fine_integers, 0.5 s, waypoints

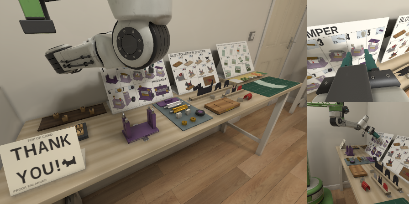R 729 -241 229, 68 -41 -60, -29 -91 29, 40. Base. Camera 9 172 414, 76 -46 -46, -54 -84 -4
72904,-24054,22885,24995,-2090,11208,3976,0,0,0

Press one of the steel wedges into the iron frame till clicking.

64370,-42617,22498,23258,-8277,9809,3976,-7,1,0
